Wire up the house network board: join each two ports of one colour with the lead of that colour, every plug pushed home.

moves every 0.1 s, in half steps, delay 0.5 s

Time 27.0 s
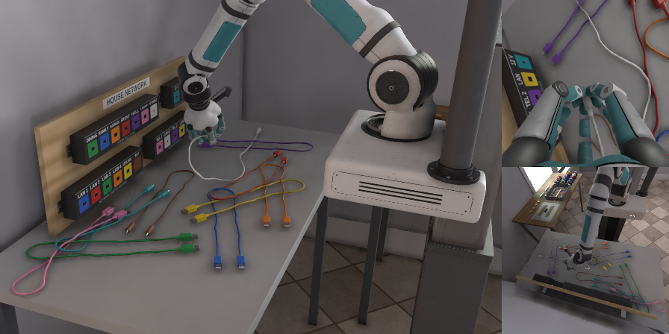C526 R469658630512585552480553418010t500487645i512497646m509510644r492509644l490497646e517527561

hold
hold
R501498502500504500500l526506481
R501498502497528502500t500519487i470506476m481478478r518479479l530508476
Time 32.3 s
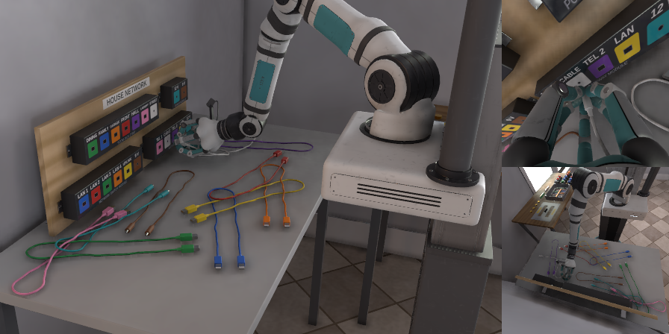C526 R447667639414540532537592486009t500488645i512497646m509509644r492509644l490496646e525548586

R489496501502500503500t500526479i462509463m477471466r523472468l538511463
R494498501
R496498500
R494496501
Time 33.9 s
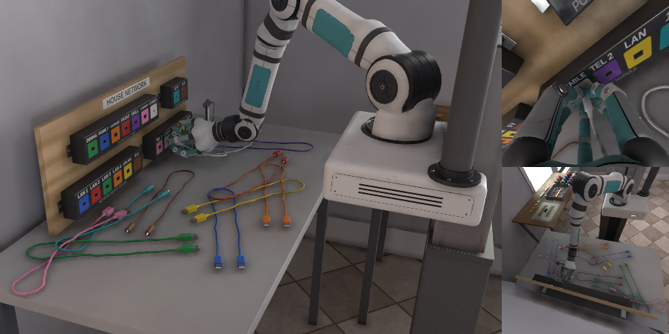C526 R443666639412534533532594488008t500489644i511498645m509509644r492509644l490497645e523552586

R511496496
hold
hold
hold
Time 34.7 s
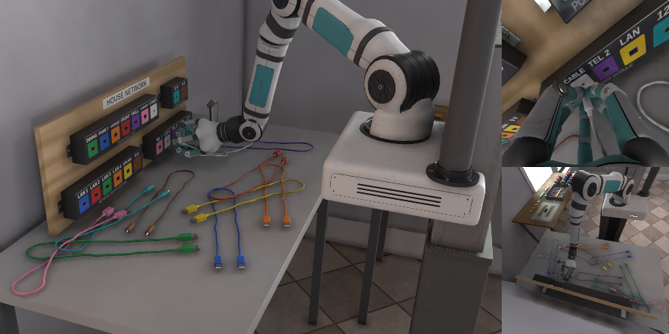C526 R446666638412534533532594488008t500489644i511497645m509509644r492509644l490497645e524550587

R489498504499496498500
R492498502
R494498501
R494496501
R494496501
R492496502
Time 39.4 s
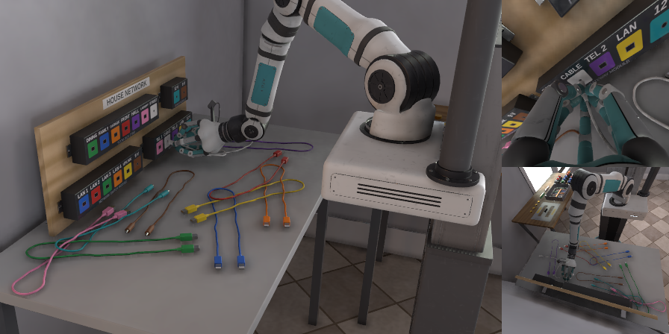C526 R447667638413537531535593488009t500484647i512495647m506508648r493509648l487495647e525550587

R500500500
R497500499t500529475i459513454l543512452
R492506502
R487504505
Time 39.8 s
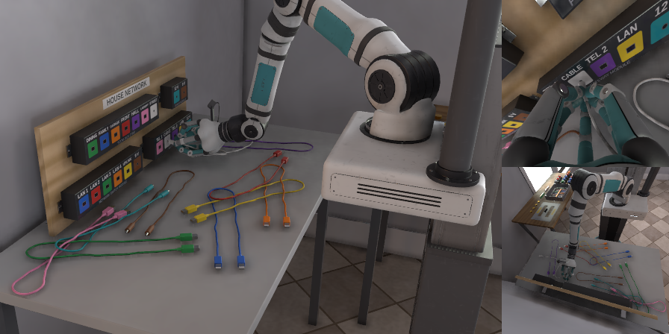C526 R447667638412537531535593488003t500488645i510497645m505507646r495507646l490498646e525550587

R481502506
R473502508498502497500
R466500512
R459498516
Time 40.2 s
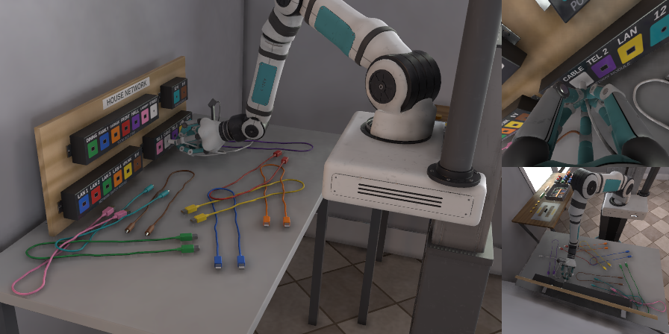C526 R447666638412536531534593488001t500492642i509498644m505507646r496508646l491499645e526550587

R460496515t500526478r525462450l543510453
R460498515
R460498515
hold
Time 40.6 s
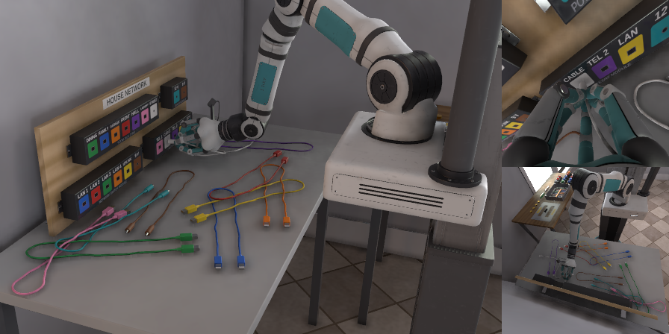C526 R446666638412536531534593487001t500493642i509499644m505508646r497508646l491499645e525550586

hold
R472498511t500523480i460510459m475464453r524463453l541508457
R482498508t500511491i473505478m484475473r515474474l527504477
R492498502t500493501i498497496m499497493r499496494l502497496
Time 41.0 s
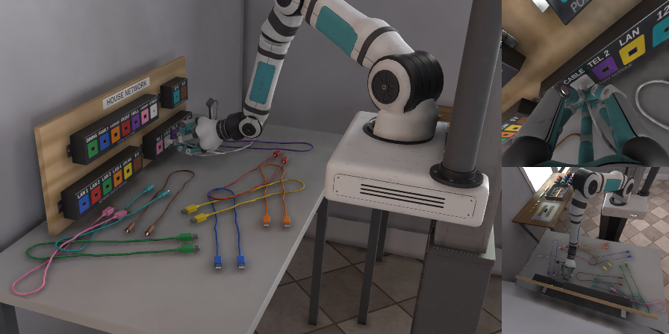C526 R446666638413537532535593487002t500494641i510500644m505509647r497510646l491501644e525550586

R500498500t500484505i512493502m508509500r490509500l487493502
R503496498t500482506i514492503m509511501r489511501l485492503
R507492496t500481508i515492505m509512503r489512503l484492505
R514492492t500493502i507497502m504506501r495506501l493497502
R521488493498500497500t500500501i501500501m501501501r500501501l499500501
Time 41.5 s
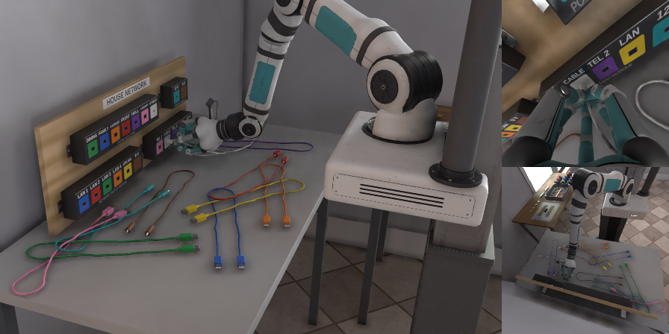C526 R446666638413537531535593487002t500493641i510500644m505509646r496509646l491500644e525549586

R526474490493498483500t500503499m499499500
R533460486489498467500
R548450480485500456500r501499500
R562448475483500452500
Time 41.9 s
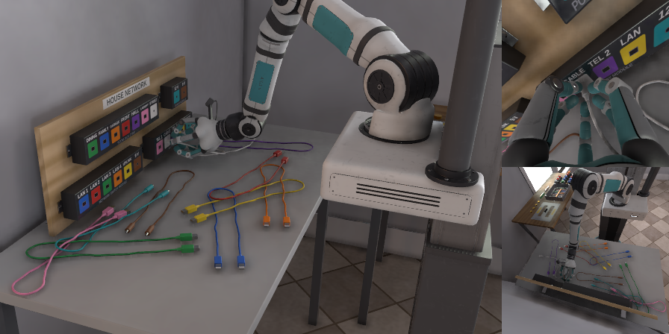C526 R446665638413537531535593487033t500475647i523492647m514519646r485519646l477492647e525548586

R565464477489500467500
R558484481497500486500
R534498488498500497500
R511498496
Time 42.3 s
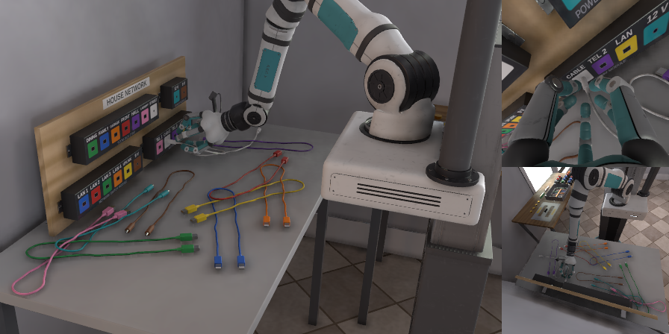C526 R453660635420553528550585482031t500477647i522493647m514519647r486519647l478493647e531532580

hold
hold
B500501500
B500509501
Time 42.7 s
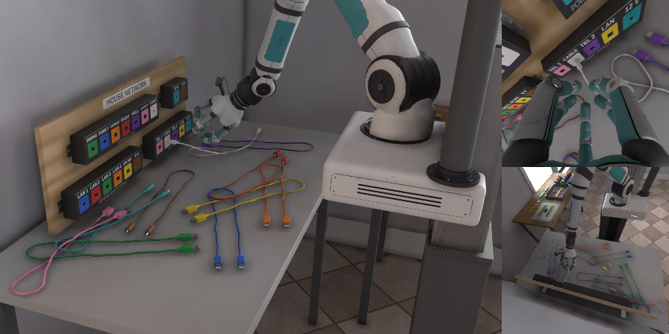C526 R466654631432569524565572477031t500477646i522493647m514519647r487519647l478493647e538522574

B500523501
B499537502
R499496489 B499543502
B499539502
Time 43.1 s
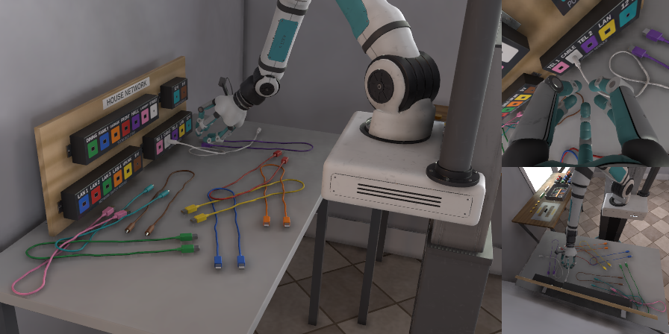C526 R467654631432569524565572476031t500477646i522493647m514519647r487519647l478493647e538522574

B499526502
hold
hold
hold
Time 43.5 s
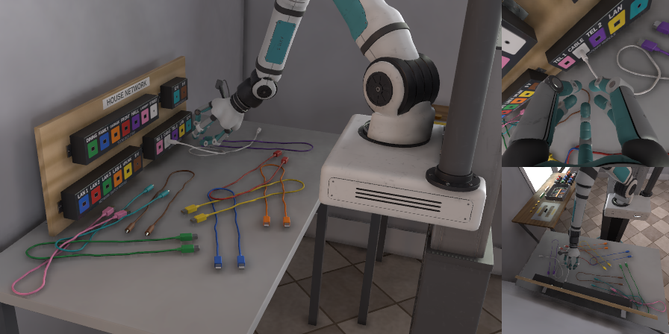C526 R462654620432569523565572477031t500477646i522493647m514519647r487519647l478493647e533522560

hold
hold
hold
hold
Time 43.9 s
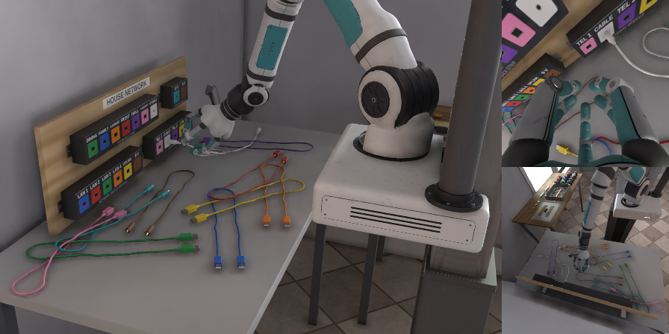C526 R459654609432569524565572477031t500477646i522493647m514519647r487519647l478493647e531522554

hold
R490500474500476496500t500501500i498501499m499499500r501498499l502500499
R479500445498452492500t500504500i495502499m497496500r503495499l506502499
R475502429499440489500t500505500i495502500r503495500
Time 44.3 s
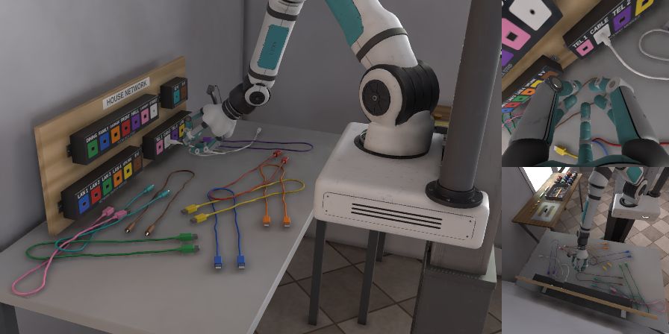C526 R459654611432569523565572477031t500477646i522493647m514519647r487519647l478493647e531522554

R472502424499434487500t500505500i496501500m497496500r503496500
R470502421501430486500t500505500i496501500m497495500r503496500l505501500
R464502410504422486500t500501500i498501499m499498499r501498499l502500500
R461504401506414485500t500504498i493502497m496494497r505494497l507502497
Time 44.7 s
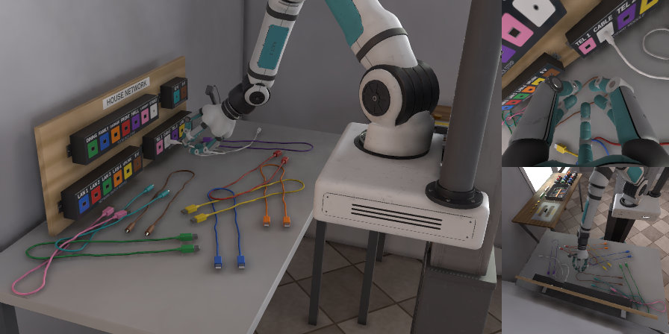C526 R458655606431571515569571485029t500477646i521493647m513519647r487518647l478493647e530522554

R461504396507410484500t500501500i499500500m499498500r501499500l501500500
R460504394511410487500t500502499i497501499m498497499r502498499l503501499
R459504393513408490500t500506497i493502496m495494496r504494496l507503496
R458504391516408491500t500511494i486505491m491488491r509488491l515505491
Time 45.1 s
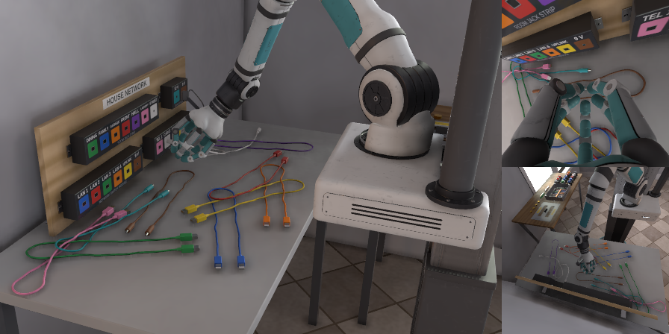C526 R451656589439578482574563522017t500483647i516495647m510514647r490513647l484495646e525525553

R458504391517410493500t500499501i501500501m500501501r499501501l499500501
R458504391517412497500t500498501i501500501m500500501r500500501l500500501
R459504393516410500500i501500501
R459506390515410503500t500499501i502500502m501502501r498502501l497499501
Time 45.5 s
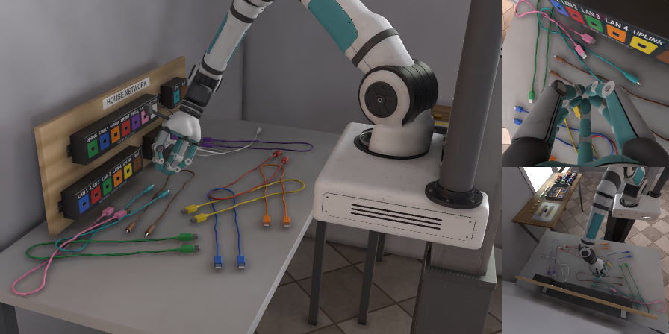C526 R443657565470585457548553570011t500485646i513496645m508511646r492511646l487496646e512529546

R459506390516412507500
R462506391515412510500m501502501
R462504391511410512500
R462506391510410513500
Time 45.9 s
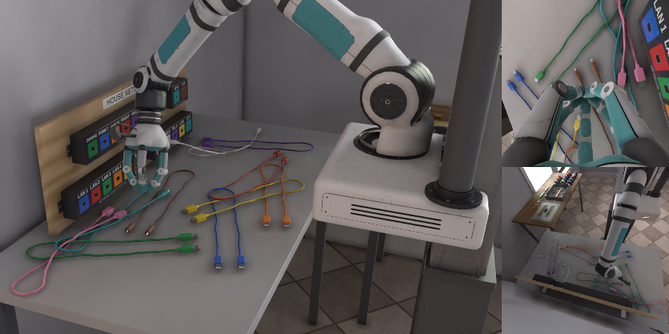C526 R434659542503591459493541591009t500486645i512496645m507510646r493510645l489496645e500534532

R463506392509412516500
R463506392505412518500
R463504392503412517500
R461506396501412518500
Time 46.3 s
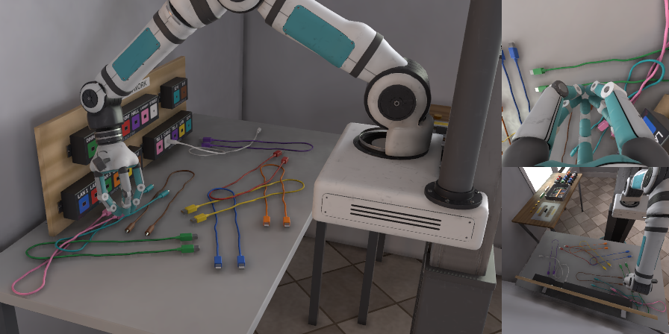C526 R426661518520596480434529569013t500485646i514496647m508511646r491511646l486495646e492538513

R448506406496414518500
R431504426494424515500
R421504469496454509500
R416504505497480504500
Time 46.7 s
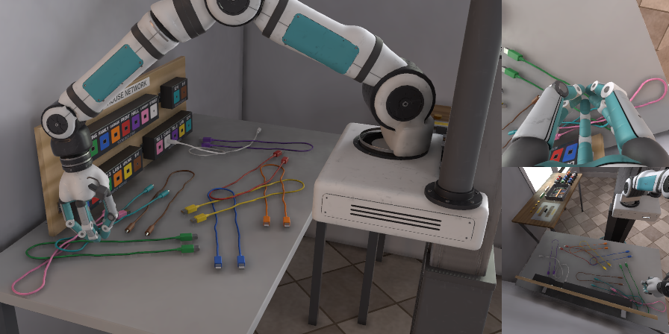C526 R417663494516599498402516512013t500486646i514496647m508512646r491512646l486495646e489541497

R425508521497492504500
R444522519
R465530515
R486528508
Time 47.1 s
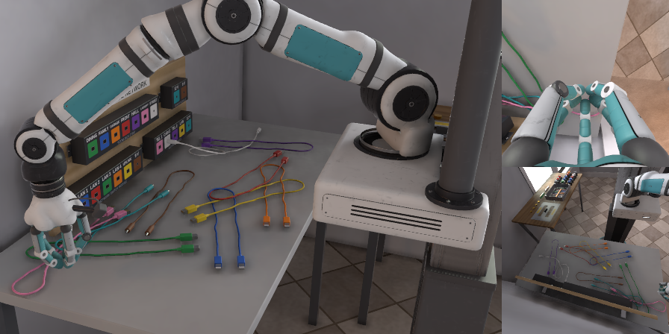C526 R403664476505600503411506454013t500486646i514496647m508512647r491512646l486495646e486550488

R499518503
R503506501
R503500501500500500500
hold
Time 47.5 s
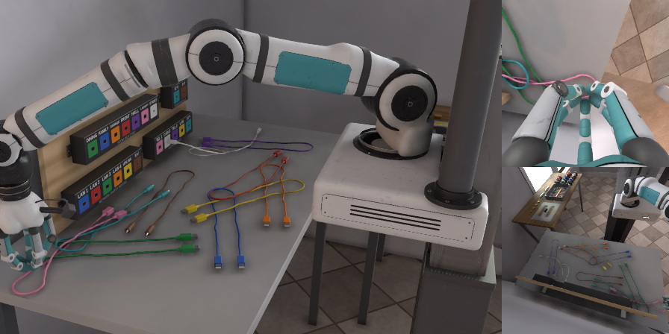C526 R388668479504600502414504449013t500486646i514496647m508512647r491512646l486495646e480569490

hold
hold
hold
hold
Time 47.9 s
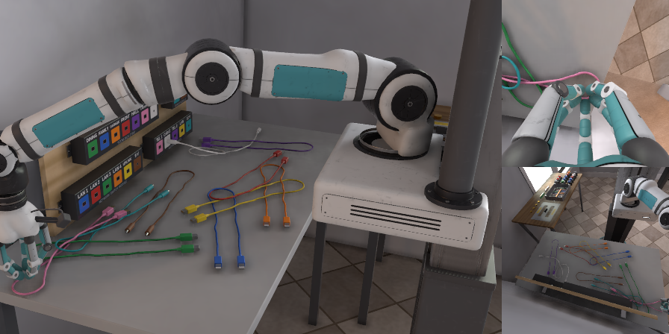C526 R387672480503600502414504450013t500486646i514496647m508512647r491512646l486495646e480572491

R505496504
hold
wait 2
R503508501t500503500i497501500m498498500r502498500l502501500
R504518500t500505500i495501500m497496500r503497500l504502500
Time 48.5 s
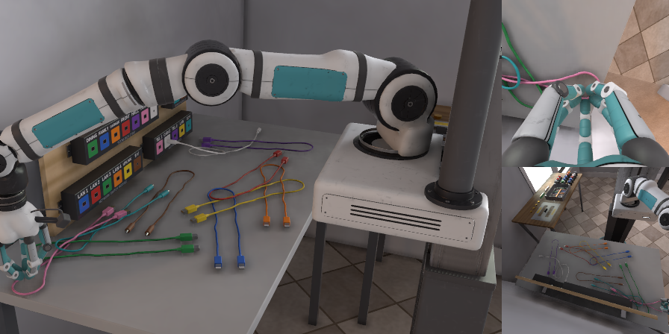C526 R387672480503600502414504450013t500486646i514496647m508512647r491512646l486495646e480571491

R505520502i495501500r503497500
R503516501t500505500i494502500m497495500r503496500l505502500
R503514501t500505500i492502502m496494501r503496500l505502500
R503514501t500506499m495493501r504495499l506502499
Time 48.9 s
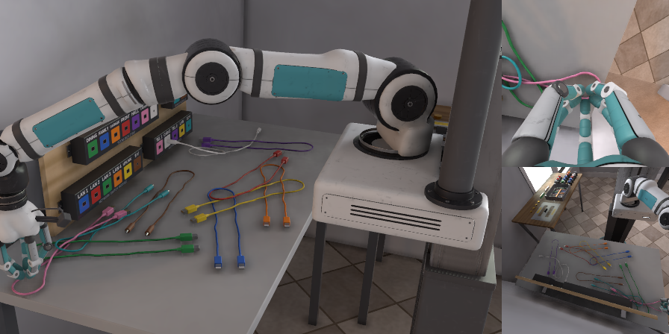C526 R387672480503600502414504450013t500486646i514496647m508512647r491512646l486495646e480572491

R503510501t500507499i492502499r505493501l508502501
R504510503t500506497i489504495m494491496r505493497l508502497
Rt500508496i487504494m493490495r506492494l510503494
Ri488504494m493491495r506493493l509503493
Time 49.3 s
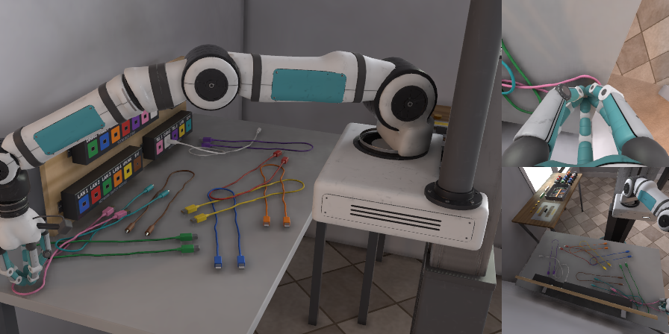C526 R387677480503600502414504450007t500489647i511497649m507509648r493510648l488497648e479575491

Ri488505495m493491495r506492494l509503494
Rm493491495r505492495
Rm493491495l509503495
Rt500507496i490505495m492491495
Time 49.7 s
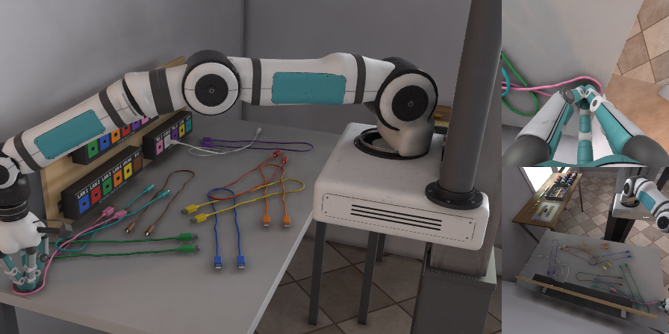C526 R387678480503600502414503450004t500490649i510496652m505507651r494508651l490497650e479577491

Rl508503495
R512506500m492492494r505492495
R523502496t500506496i491505495
R548502487r505492494
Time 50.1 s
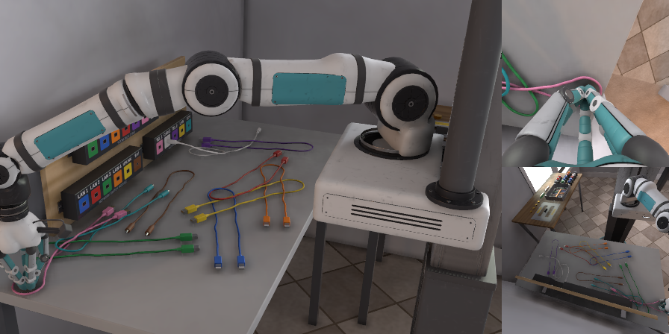C526 R387678480503600501414503449003t500491649i509496652m505506651r493508649l490497649e479577491

R570502477i492505496l508503495
R580500471t500507496i490505495m494489495l509504495
R578500472t500512493i482507489m490483490r512486489l516506490
R577500473t500517490i474509484m486477485r516480484l522508485
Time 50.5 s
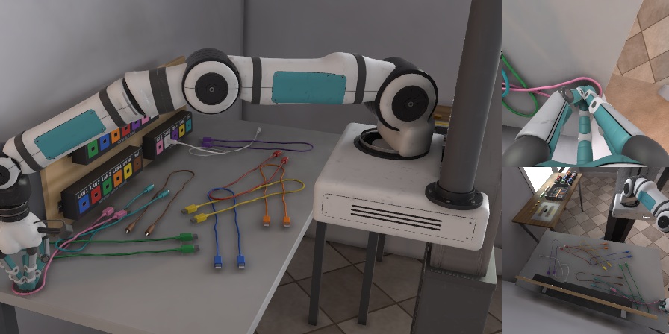C526 R389678479503600501414503450003t500491648i508498651m502507651r491508649l489497649e480573490

R575500474r517480484l522507485
R573500475m487477485
R573500475i475507484
R573500475
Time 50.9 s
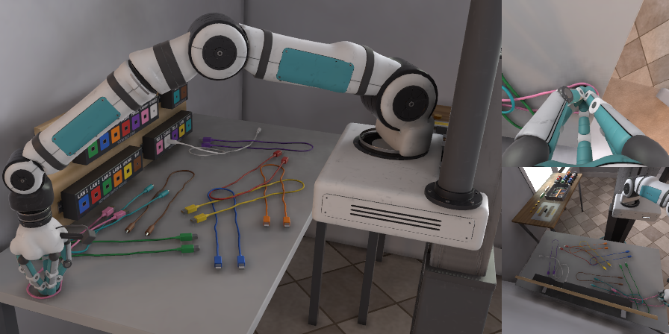C526 R403678474503600502414503450003t500491647i508498651m501507650r490509649l490497648e484556487

R572500474l522507485
R572500474t500517490i474507484m489478485r519481484
R572500474t500517490
R573500475t500517490
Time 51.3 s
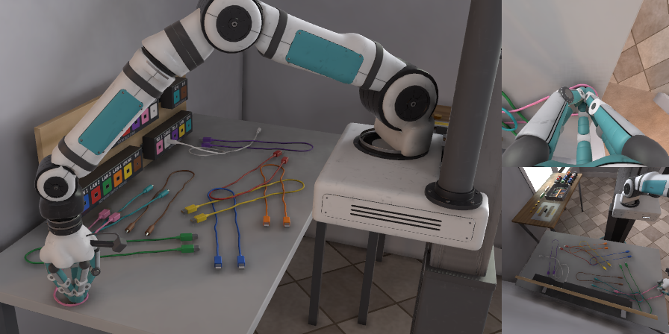C526 R419678468503600502414503450002t500492647i507499650m499506649r489508649l491497648e489544484

R573500475t500516490
R572500474
R572500474
R572500474
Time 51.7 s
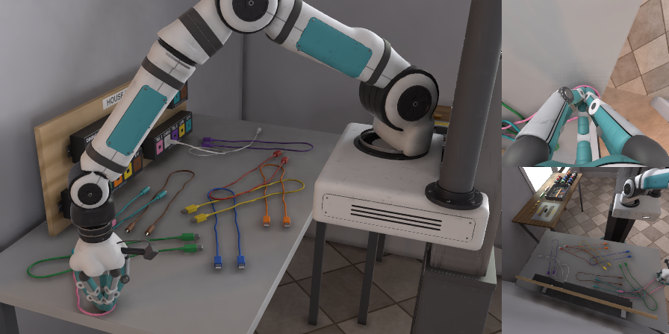C526 R434678463503600502414503450002t500492647i507499650m499506650r489507649l491497648e495536480

R572500474
R571500475
R571500475
R572500474
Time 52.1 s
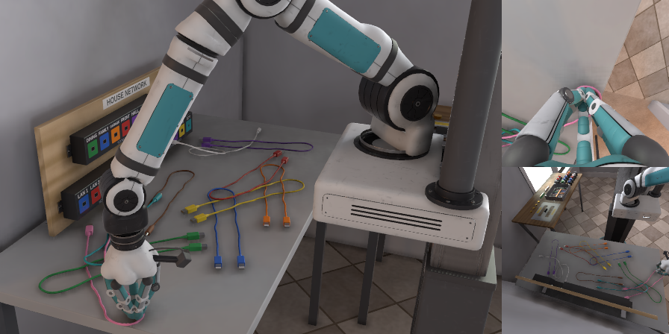C526 R449678457503600502414503450002t500492647i507499650m500507650r489508649l491497648e500530476

R572500474
R571500475
R571500475
R572500474
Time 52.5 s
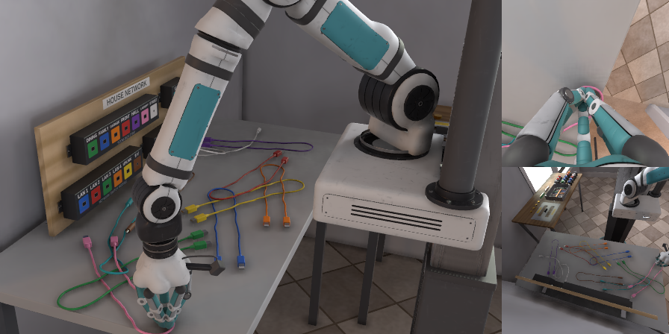C526 R464678451503600502414503450002t500492647i507500650m500506650r489508649l491497648e506525471

R572500474
R572500474
R571500475
R571502475
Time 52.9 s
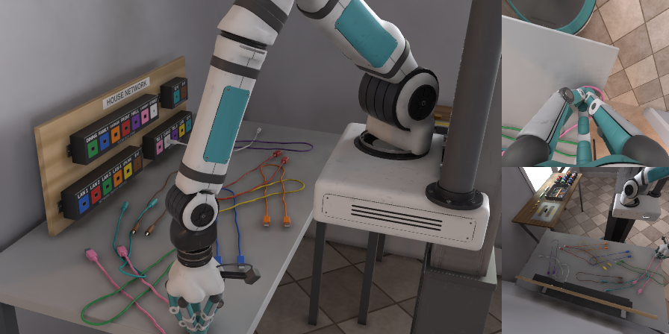C526 R480678445503600502414503450002t500492647i507500650m500506650r489508649l491497648e513522467

R571506475
R572512474
R571514475t500516491
R564514476
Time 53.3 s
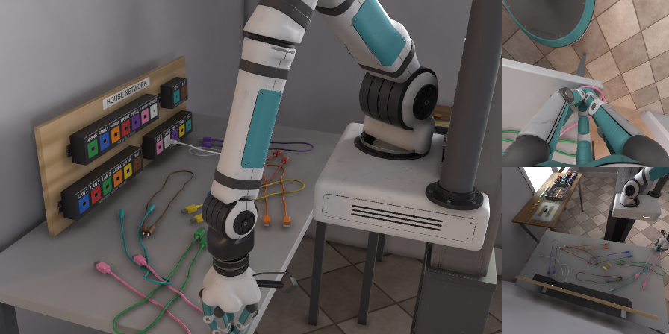C526 R495678440503600502414503450002t500492647i507500650m500506650r489508649l491497648e520519461

R554508482
R540502485
R526498490
R516498496
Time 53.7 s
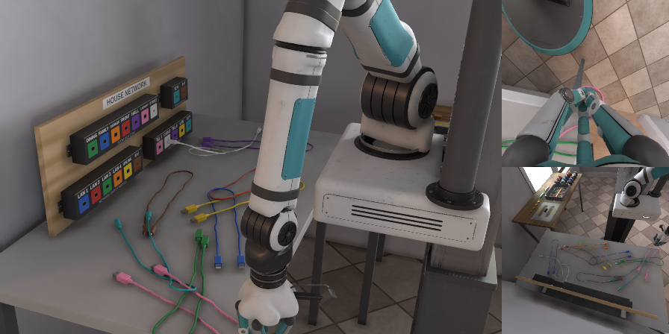C526 R510680434503600502414504450002t500492647i507500650m500507650r489508649l491497648e527520454

R509498500
hold
hold
R498498501
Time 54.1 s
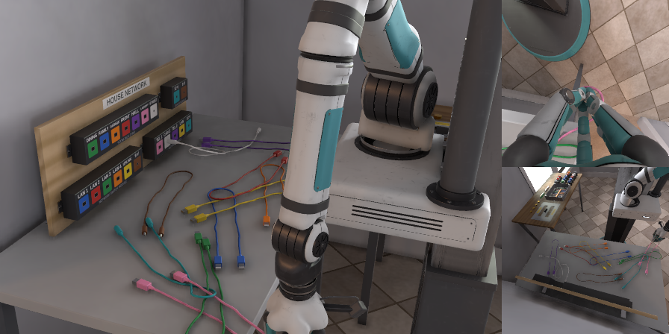C526 R519682430503600502414504450002t500493648i507500650m500507650r490508649l491497648e532520450

R493498504
R491488505
R493460504
R499436503
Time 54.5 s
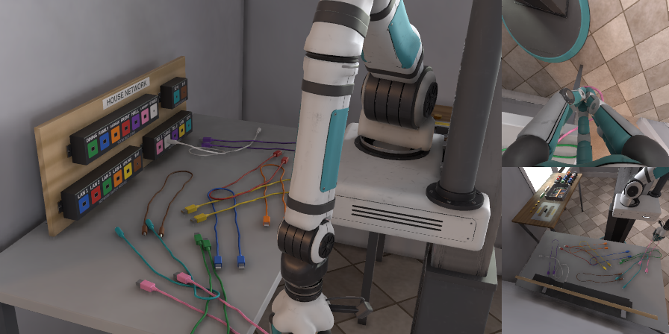C526 R521682430503600502414504450002t500493648i507500650m500507650r490508649l491497648e532520449

R501434502
R501446502i475506485m489478485
R501472502
R500492500
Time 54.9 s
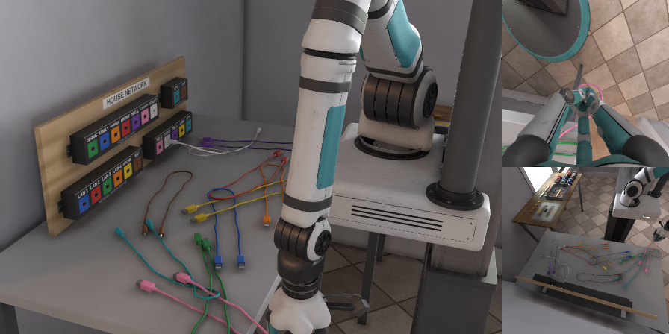C526 R519678430503600502414504450002t500493648i507500650m500507650r490508649l491497648e533517452

Rt500512493i481505490m492483490r515485489l517505490
Rt500505497i491502496m497491496r509493495l508503496
Ri492502496l507503496
Rt500505497r508492494
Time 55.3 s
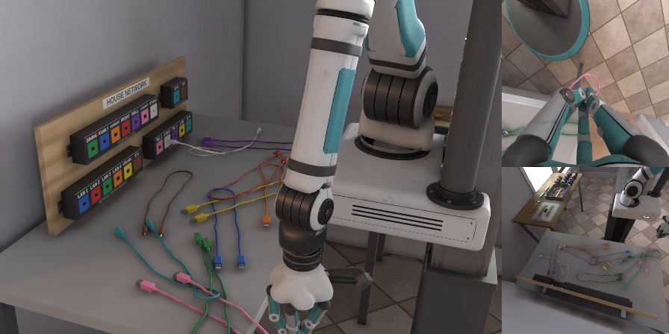C526 R519667431503600502414503450002t500493648i507500650m500507650r490508649l491497648e539509460

R499500503m495491495
Ri491503496l507504496
Rt500505496m495491494r507492494
Ri492503496
Rm494491494
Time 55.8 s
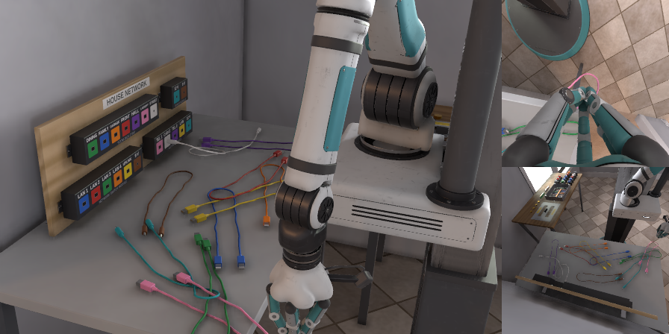C526 R519667430503600502414504450004t500491648i508499651m501507650r489509650l490497648e539509460

R499498503t500505497l506504496
R499486503t500502498i497502497m495494497r505494496l503503497
R501468502t500493499i507498499m500501500r499501497l494500498
R501458502t500485499i519495499m506509498r494508498l487498499
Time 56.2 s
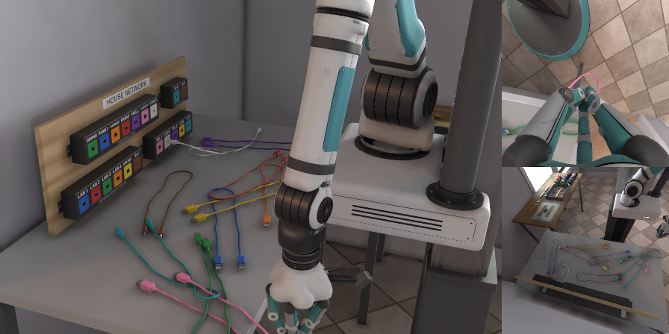C526 R519667430503600502414504450004t500491647i508499651m501507650r489509649l490497648e538509460

R501456502t500484499i520494498m510514499r493509498l485498499
R501470502t500489500i513496497r495507499l488498500
R501486502t500496500i505498497m508508497r498505499l494498500
Ri500499498m504502498r501502500l499499500
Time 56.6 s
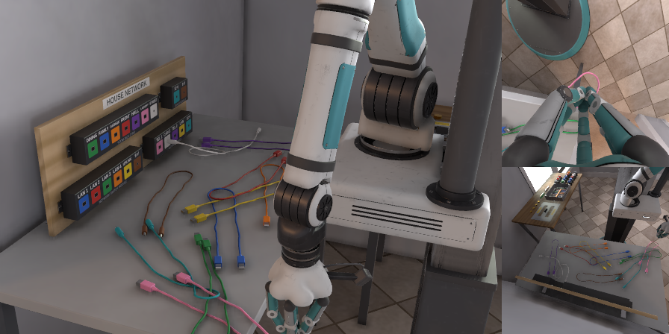C526 R519664431503600502414504450006t500490647i509499651m500508650r488510649l489497648e540508463

Rt500501500i499499499m502499498r502501500l501499500
R501500502i499499500m502500500
Ri499499500m502500500r502500500l501499500 B500505500
Rt500501500i499500500l501499500 B500517500
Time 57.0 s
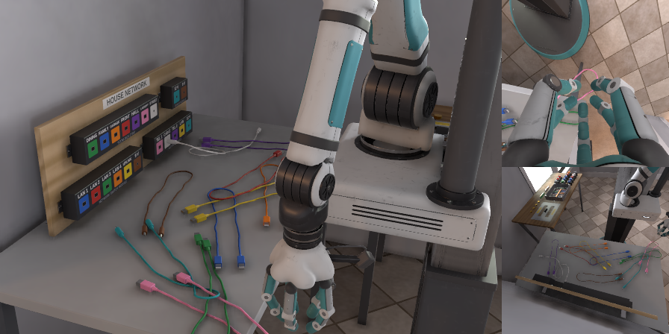C526 R519658431503600502414504450032t500475646i525494647m509519648r482517647l475495647e544504468

Ri499500500 B500530499
Ri499500500m501500500r501500500l501500500 B501538499
Ri499500500l501500500 B501539499
Rt500501501i499500500m502500500r501500500l502500500 B500532499
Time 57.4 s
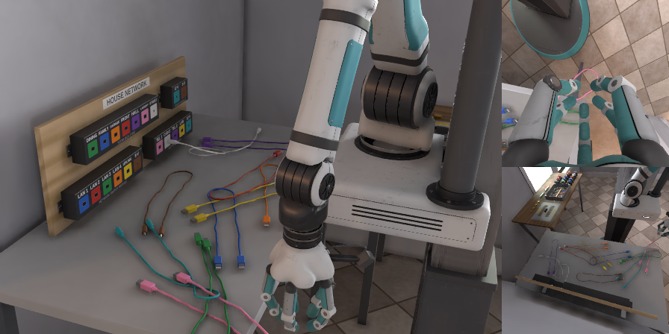C526 R519658430503600502414504450031t500475646i524493647m511518647r484519647l476494647e543504467

Ri499500500r501500500l501500500 B500519499
hold
hold
hold
